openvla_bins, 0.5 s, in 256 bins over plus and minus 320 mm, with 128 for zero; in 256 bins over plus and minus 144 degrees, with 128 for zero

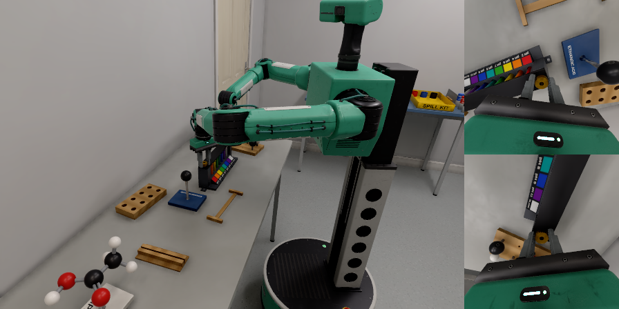R -26 -86 1497, -1 89 46, -98 7 -16, 28. L -120 38 1251, -2 89 45, -76 28 -59, 28. Base. Camera 722, 2 -89 -45

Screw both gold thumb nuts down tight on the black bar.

128 128 128 128 147 138 42 128 128 128 128 135 131 43 128 128 128
